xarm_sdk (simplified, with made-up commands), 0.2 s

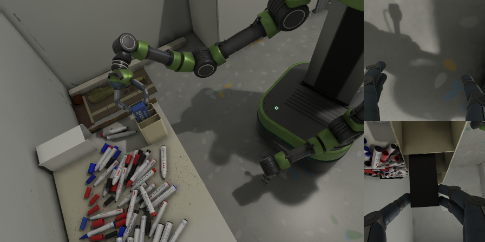R 728 -387 722, 26 88 -40, -96 27 -1, 43, tips 0 -30 145, 12 30 147, -12 30 146. L 377 28 66, 0 0 -100, -100 0 0, 126, tips 0 75 145, 12 -74 147, -12 -74 147. Camera 917 184 1478, -28 -45 -85, -69 71 -15
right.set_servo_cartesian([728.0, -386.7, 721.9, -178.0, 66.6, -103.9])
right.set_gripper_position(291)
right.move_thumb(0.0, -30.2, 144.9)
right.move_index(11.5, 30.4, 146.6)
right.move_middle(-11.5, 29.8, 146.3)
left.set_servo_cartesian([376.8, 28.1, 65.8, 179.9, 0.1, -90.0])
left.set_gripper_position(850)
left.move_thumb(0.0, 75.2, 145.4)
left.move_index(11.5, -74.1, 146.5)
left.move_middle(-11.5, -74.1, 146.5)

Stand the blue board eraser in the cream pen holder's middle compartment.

right.set_servo_cartesian([727.4, -387.8, 691.6, -177.5, 67.6, -103.4])
right.set_gripper_position(191)
right.move_thumb(0.0, -19.5, 142.5)
right.move_index(11.5, 22.2, 144.8)
right.move_middle(-11.5, 20.9, 144.4)
left.set_servo_cartesian([376.8, 28.2, 65.8, 179.9, 0.1, -90.0])
